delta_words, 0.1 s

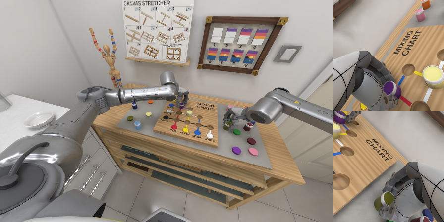R 346 483 423, 0 100 2, 5 -2 100, 27, tips 15 28 134, 26 71 135, 7 72 135, -11 44 66. L 100 472 592, 2 100 2, -74 2 -67, 27, tips 15 -27 134, 26 -70 136, 7 -71 135, -11 -47 60. Base. Camera 531, 0 67 74, 100 0 0

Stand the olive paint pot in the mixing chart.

R up 16 tipaway 0 close 15t501512497i499494499m500495499r500501497 L right 0 tipaway 0 close 14t499499500i500500500r500501500 B500500500
